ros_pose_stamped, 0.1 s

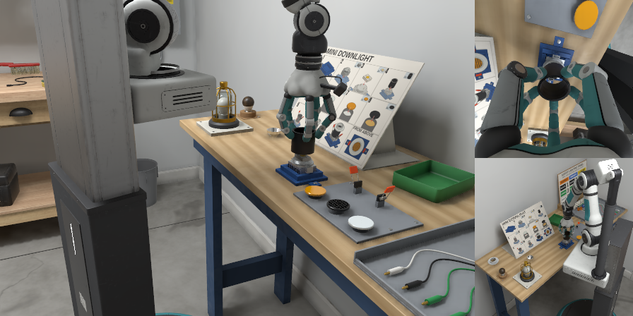R 341 -208 115, 0 0 -100, -58 81 0, 51, tips 0 -33 146, 31 -11 146, 20 27 147, -20 27 146, -31 -10 147. Base. Camera -349 -864 405, 56 75 -36, 80 -60 0
pose: {position: {x: 0.3414, y: -0.2084, z: 0.1146}, orientation: {x: 0.305, y: -0.952, z: 0.000, w: 0.000}}
gripper: {position: 0.0507}
thumb: {thumb_x: 0.0000, thumb_y: -0.0329, thumb_z: 0.1461}
index: {index_x: 0.0315, index_y: -0.0107, index_z: 0.1461}
middle: {middle_x: 0.0202, middle_y: 0.0266, middle_z: 0.1466}
ring: {ring_x: -0.0199, ring_y: 0.0271, ring_z: 0.1462}
little: {little_x: -0.0312, little_y: -0.0105, little_z: 0.1466}
base: {forward: 0.0000, left: 0.0000, turn_left: 0.000}

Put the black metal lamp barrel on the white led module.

pose: {position: {x: 0.3419, y: -0.2082, z: 0.1092}, orientation: {x: 0.305, y: -0.952, z: 0.000, w: 0.000}}
gripper: {position: 0.0358}
thumb: {thumb_x: 0.0000, thumb_y: -0.0253, thumb_z: 0.1434}
index: {index_x: 0.0204, index_y: -0.0068, index_z: 0.1416}
middle: {middle_x: 0.0117, middle_y: 0.0159, middle_z: 0.1419}
ring: {ring_x: -0.0121, ring_y: 0.0167, ring_z: 0.1416}
little: {little_x: -0.0177, little_y: -0.0055, little_z: 0.1410}
base: {forward: -0.0001, left: 0.0001, turn_left: 0.000}
